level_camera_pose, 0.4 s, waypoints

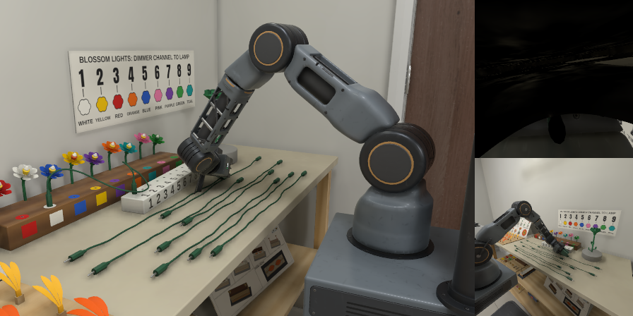R -44 341 1149, 31 47 83, -94 1 35, 10. Base. Camera 366, 0 25 97, 100 0 0
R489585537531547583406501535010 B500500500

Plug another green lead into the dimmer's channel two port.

R488582536534552579408500540000
